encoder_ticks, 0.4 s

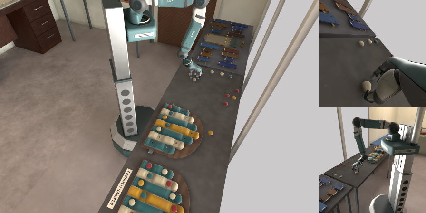R joints 23 77 119 -53 0, 426 -138 26, 0 0 -100, 92 -39 0, 21, tips 15 22 124, 15 72 125, 7 44 74. Torso joints 864. Base. Camera -189 -1177 997, 21 64 -74, 96 -29 2
2308,2929,3397,1445,2049,21,15,22,124,15,72,125,7,44,74,864,0,0,2048

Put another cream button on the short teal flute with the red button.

2310,2953,3375,1443,2047,11,15,28,124,15,66,125,7,44,73,864,0,0,2048
